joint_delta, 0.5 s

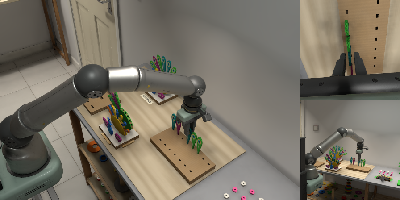R joints 43 47 29 73 -23 66 -102, 604 -280 109, 0 0 -100, -100 1 0, 18. Torso joints 463. Camera 12 -855 971, 43 62 -65, 82 -58 0

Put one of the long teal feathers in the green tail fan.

R500496501496502508498488
